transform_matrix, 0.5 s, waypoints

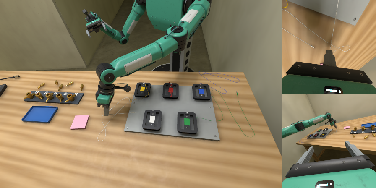R 573 -229 185, 39 91 -16, 90 -41 -14, 110. L 902 276 44, 37 2 -93, 70 66 29, 0. Camera 1006 722 586, -40 -55 -74, -71 70 -13
right matrix: 0.194 0.900 0.391 0.573 0.085 -0.412 0.907 -0.229 0.977 -0.143 -0.157 0.185; gripper: 0.110
left matrix: -0.616 0.696 0.368 0.902 0.753 0.657 0.018 0.276 -0.230 0.288 -0.930 0.044; gripper: 0.000

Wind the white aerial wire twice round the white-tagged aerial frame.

right matrix: 0.195 0.900 0.390 0.574 0.084 -0.412 0.907 -0.230 0.977 -0.144 -0.156 0.184
left matrix: -0.673 0.413 0.614 0.948 0.561 0.826 0.060 0.343 -0.482 0.385 -0.787 0.046
